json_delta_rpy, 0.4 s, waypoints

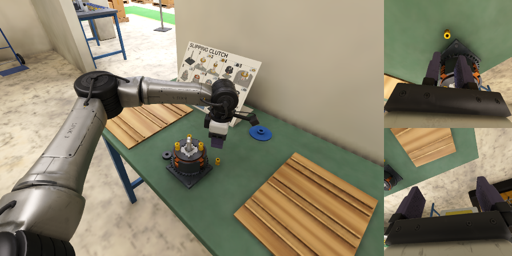R 534 1 392, 0 0 -100, 0 -100 0, 94. L 511 414 124, 0 0 -100, -73 -68 0, 28. Base. Camera 204 72 569, 39 65 -65, 86 -52 0

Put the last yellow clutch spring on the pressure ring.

{"right": {"position": {"x": -0.2, "y": 0.0, "z": -0.2}}, "left": {"position": {"x": 7.1, "y": -2.7, "z": -99.8}, "rotation": {"roll": -0.1, "pitch": -0.1, "yaw": -9.9}}}
